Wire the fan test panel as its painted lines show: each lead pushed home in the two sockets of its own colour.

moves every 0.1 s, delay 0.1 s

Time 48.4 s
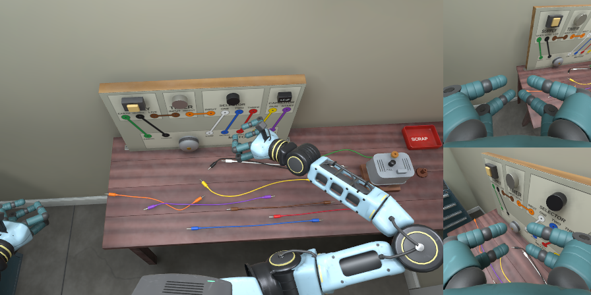C563 R513714373429542557562500578025t519479609i519521610m481521610r481479610e601677284 L379714321514542590599500485025t519520609i519479609m481489627r481511627e373688195

Lm500495503r500505503
hold
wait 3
Rm500495503r500505503
hold
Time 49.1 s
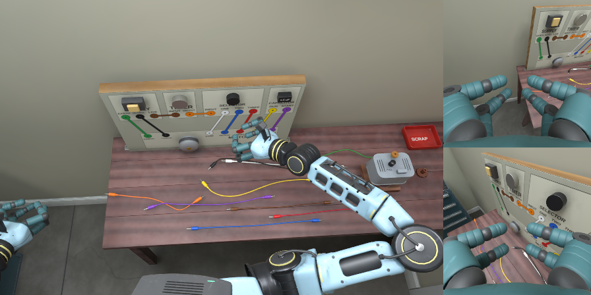C563 R513714373429542557562500578025t519479609i519521610m481520610r481480610e601677284 L379714321514542590599500485025t519520609i519479609m481483631r481516631e373688195

Rm500495503r500505503
Rm500494503r500506503
Rm500494503r500506503
Rm500494503r500506503
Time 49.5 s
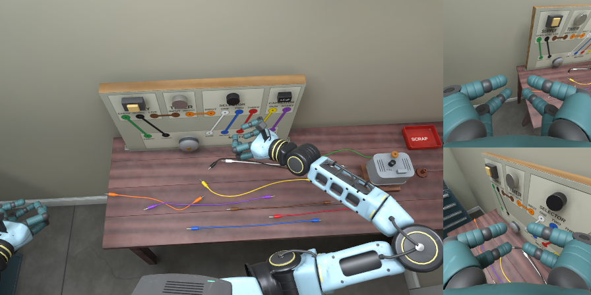C563 R513714373429542557562500578025t519479609i519521610m481515613r481485613e601677284 L379714321514542590599500485025t519520609i519479609m481483631r481516631e373688195

Rm500494502r500506502
Rm500494502r500506502
Rm500494502r500506502
Rm500495502r500505502
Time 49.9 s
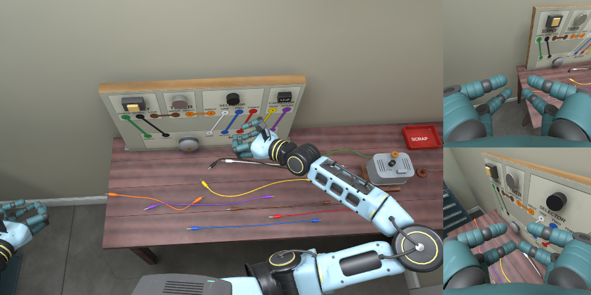C563 R513714373429542557562500578025t519479609i519521610m481507617r481493617e601677284 L379714321514542590599500485025t519520609i519479609m481483631r481516631e373688195

Rm500497503r500503503
Rm500499503r500501503
Rm500500504r500500504
Rm500501504r500499504
Rm500502504r500498504
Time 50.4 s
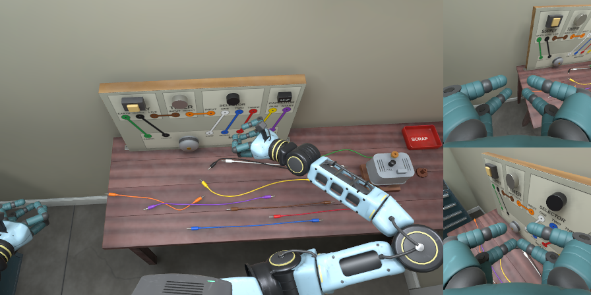C563 R513714373429542557562500578025t519479609i519521610m481508623r481492623e601677284 L379714321514542590599500485025t519520609i519479609m481483631r481516631e373688195

Rm500504504r500496504
R501499499m500505504r500495504
R502500499m500505504r500495504
Rm500505504r500495504
Rm500505503r500495503
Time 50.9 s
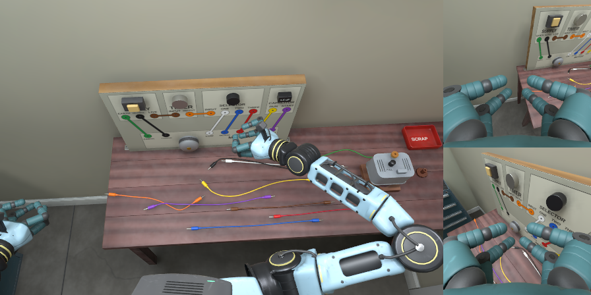C563 R513714373429542557562500578025t519479609i519521610m481513629r481487629e601677284 L379714321514542590599500485025t519520609i519479609m481483631r481516631e373688195

Rm500503502r500497502
hold
hold
B500498499
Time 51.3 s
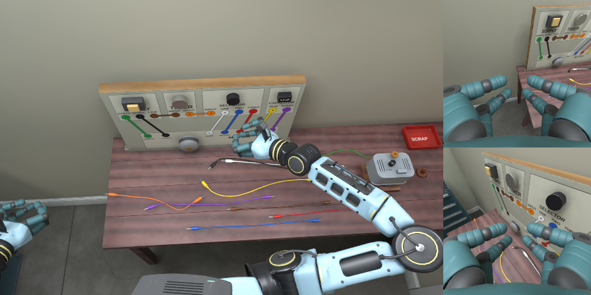C563 R514714373429542557562500578025t519479609i519521610m481517631r481483631e601678284 L379714321514542590599500485025t519520609i519479609m481483631r481516631e373688195

B500493497
B500485495
B500477492
R505500501 B499470489
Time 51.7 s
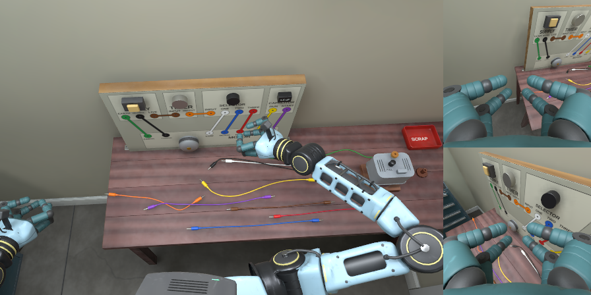C563 R518714374430543557563499577025t519479609i519521610m481517631r481483631e605677284 L383714323515542590599500484025t519520609i519479609m481483631r481516631e376688197

B499463486
B499456483
B499451481
B498446480
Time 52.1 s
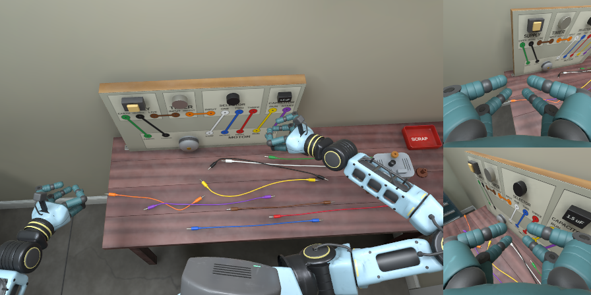C563 R542714378433542561567500574025t519479609i519521610m481517631r481483631e622678285 L405714334519542589598500479025t519520609i519479609m481483631r481516631e390688207

B498442478
R502500499 B498438477
B498436476
B498434475
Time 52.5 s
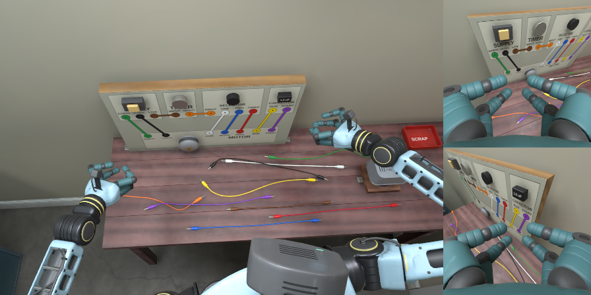C563 R576714383437542565572500570025t519479609i519521610m481517631r481483631e649678284 L437714348525542587596500472025t519520609i519479609m481483631r481516631e412688222

B498433474
B497433475
B497435476
B498437476
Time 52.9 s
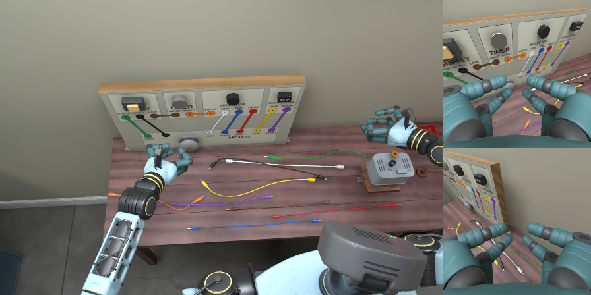C563 R616714385442542570577500564025t519479609i519521610m481517631r481483631e680678281 L474714361532542585594500465025t519520609i519479609m481483631r481516631e439688237

B499440477
B498443479
B498448480
B499454482
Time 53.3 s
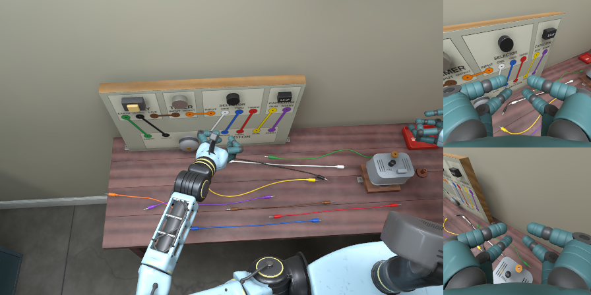C563 R651714385447542573581500559025t519479609i519521610m481517631r481483631e708678276 L508714371537542583591500459025t519520609i519479609m481483631r481516631e465688250

B499460485
B499466488
B499473490
B500480492
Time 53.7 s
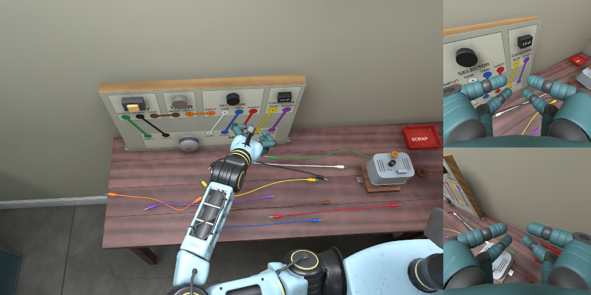C563 R675714383451542576584500555025t519479609i519521610m481517631r481483631e730677271 L532714375541542581589500454025t519520609i519479609m481483631r481516631e486688258

B500488495
hold
hold
hold
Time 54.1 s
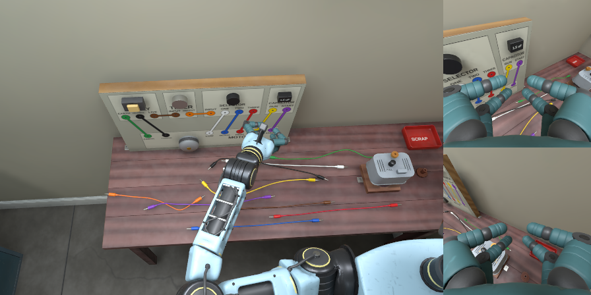C563 R679714382451542576584500554025t519479609i519521610m481517631r481483631e733677270 L535714376542542580589500454025t519520609i519479609m481483631r481516631e489688259

hold
hold
L502500501500499500500
L499507511500494500500
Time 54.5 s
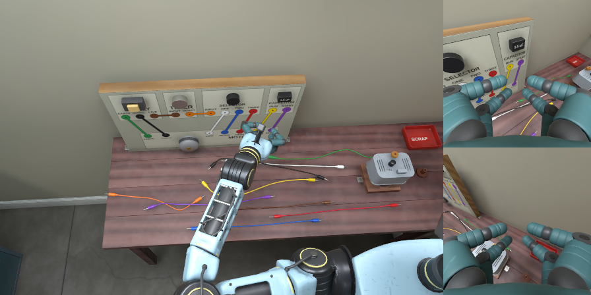C563 R679714382451542576584500554025t519479609i519521610m481517631r481483631e733678270 L535714376542542580589500454025t519520609i519479609m481483631r481516631e489688259

L496516521500489500500e501481523
L498523526500487500500e497491531
L501526527500486500500e491515534
L502526526501484500500
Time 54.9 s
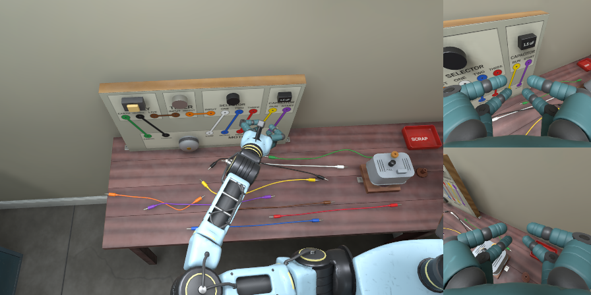C563 R679714382451542576584500554025t519479609i519521610m481517631r481483631e733677270 L534719383533543584593500464025t519520609i519479609m481483631r481516631e488685265

L502531527502480500500
L503537529502475500500
L506545528502471500500
L510550526502469500500
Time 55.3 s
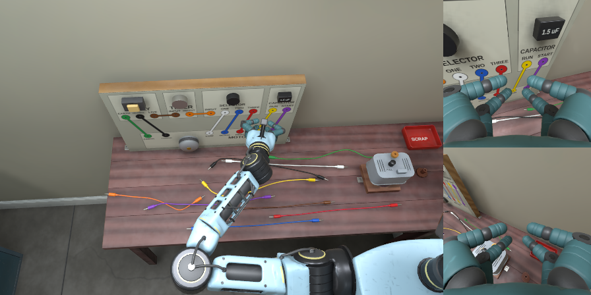C563 R679714382451542576584500554025t519479609i519521610m481517631r481483631e733677270 L534731392514544589599501484025t519520609i519479609m481483631r481516631e485700277

L514553520502468500500
L518555513502467500500e544593547
L521556507502467500500e559594538
L523557501501467500500e572592527
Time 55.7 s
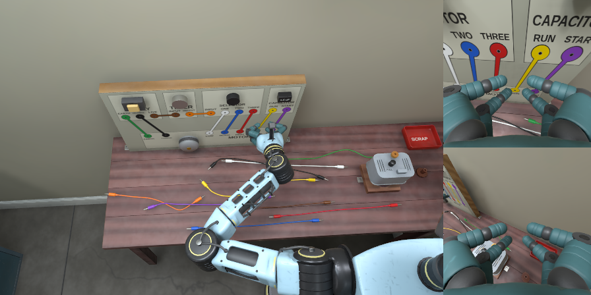C563 R679714382451542576584500554025t519479609i519521610m481517631r481483631e733677270 L538750399480542589598500522025t519520609i519479609m481483631r481516631e496737296

L524559496500468500500e583585516
L525559492500468500500e589573506
L526559490500469500500e592560498
L526559488500471500500e591547493
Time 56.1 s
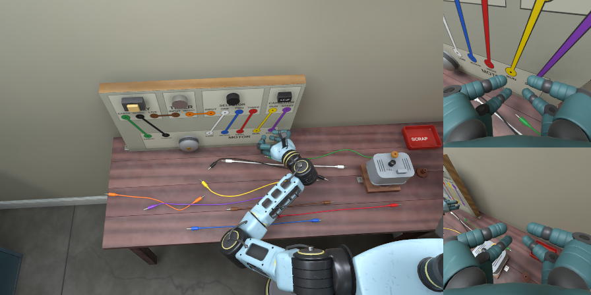C563 R679714382451542576584500554025t519479609i519521610m481517631r481483631e733677270 L543767399455542579587500550025t519520609i519479609m481483631r481516631e514757300

L522552488500477500500e578532490
L517542490500484501500e559520489
L510528493e540511490
L505517496499496500500e525507492
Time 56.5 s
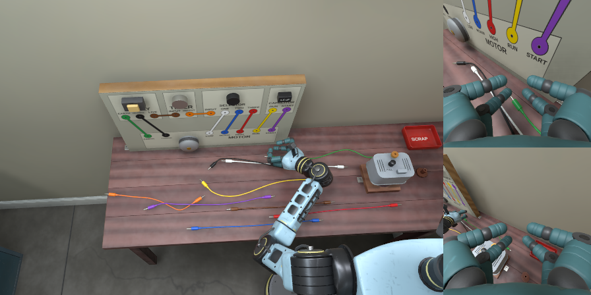C563 R679714382451542576584500554025t519479609i519521610m481517631r481483631e733677270 L549782396437542565572500570025t519520609i519479609m481483631r481516631e539769297

Le514504495
L500504498
hold
hold
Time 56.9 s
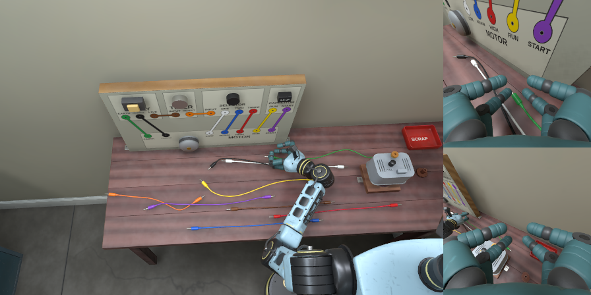C563 R679714382451542576584500554025t519479609i519521610m481517631r481483631e733678270 L550786395436542564570500571025t519520609i519479609m481483631r481516631e546771295

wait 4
L498499499
hold
hold
hold
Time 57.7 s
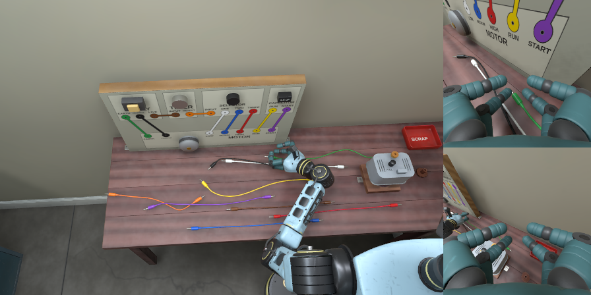C563 R679714382451542576584500554025t519479609i519521610m481517631r481483631e733678270 L550786395436542564570500571025t519520609i519479609m481483631r481516631e546771295

Lm500496500r500505500
Lm500494500r500506500
hold
hold
hold
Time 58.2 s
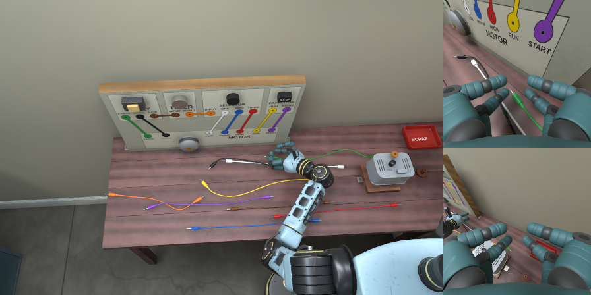C563 R679714382451542576584500554025t519479609i519521610m481517631r481483631e733678270 L550786395436542564570500571025t519520609i519479609m481478631r481522631e546771295

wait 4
L499507499
L499513499501500500500
L499516499
L499515499e505502495
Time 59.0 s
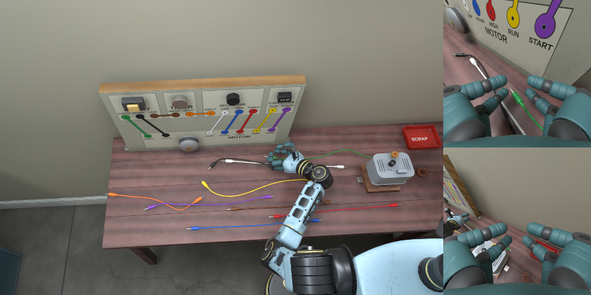C563 R679714382451542576584500554025t519479609i519521610m481517631r481483631e733678270 L550788395435542564570500571025t519520609i519479609m481477631r481522631e546771295

L499512499e508502495
L499509499e509502495
L499505499e507501496
L500503499
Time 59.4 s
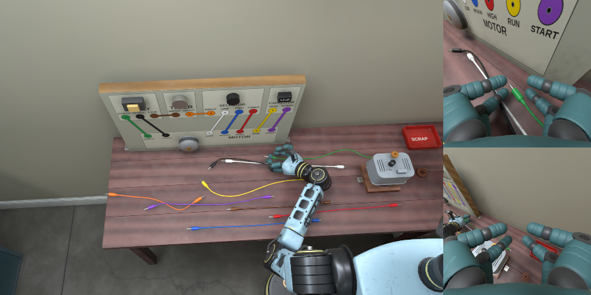C563 R679714382451542576584500554025t519479609i519521610m481517631r481483631e733678270 L550792395435542564570500571025t519520609i519479609m481477631r481522631e548772293

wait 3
L499501499
L499502499
hold
hold
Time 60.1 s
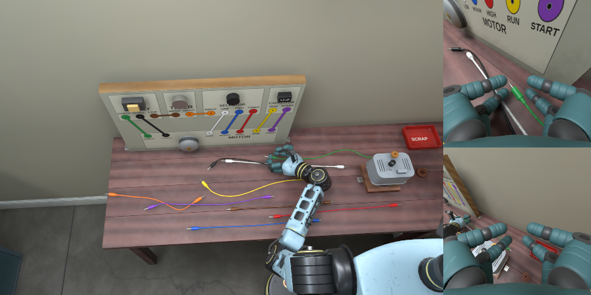C563 R679714382451542576584500554025t519479609i519521610m481517631r481483631e733677270 L550792395435541564570500571025t519520609i519479609m481477631r481522631e549772293

L499501499
L499500499m500500501
hold
Lr500500501
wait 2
Lm500510500r500492501
Lm500509501r500493502
hold
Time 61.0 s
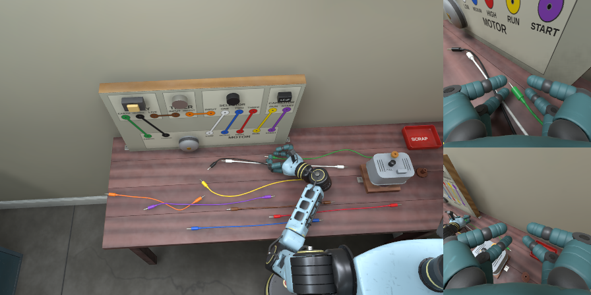C563 R679714382451542576584500554025t519479609i519521610m481517631r481483631e733677270 L550792395436542564570500571025t519520609i519479609m481481632r481520632e549772292

Lm500504500r500492501
Lr500491499
hold
hold
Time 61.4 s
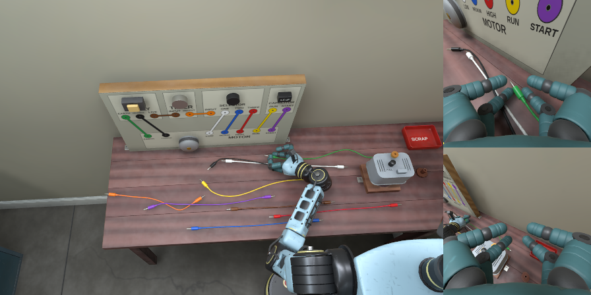C563 R679714382451542576584500554025t519479609i519521610m481517631r481483631e733677270 L550792395436542564570499571025t519520609i519479609m481486632r481515634e549772292

Lm500502500
Lm500504500
Lm500506500
hold
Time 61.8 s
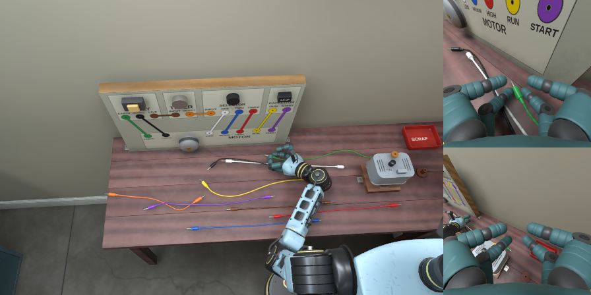C563 R679714382451542576584500554025t519479609i519521610m481517631r481483631e733677270 L550792395436542564570499571025t519520609i519479609m481486633r481514634e549772292

hold
Lm500510496r500486496
Lr500485495
hold
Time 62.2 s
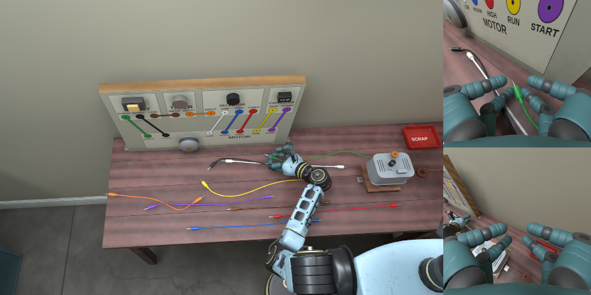C563 R679714382451542576584500554025t519479609i519521610m481517631r481483631e733677270 L550792395436542564570500571025t519520609i519479609m481488633r481513634e549772292

Lm500511495
Lm500513495
Lm500514494
Lm500516493
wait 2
L499487499499503500500
L499474499499506500500
